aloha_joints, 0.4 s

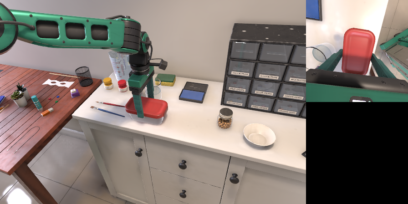R joints 44 36 -34 87 -38 56 -85, 566 -624 63, 0 0 -100, -71 71 0, 99. Camera -72 -437 613, 74 -25 -63, -39 -91 -9
[0.769, 0.625, -0.596, 1.525, -0.660, 0.972, -1.485, 0.77]

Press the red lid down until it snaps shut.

[0.773, 0.614, -0.592, 1.515, -0.666, 0.990, -1.478, 0.85]
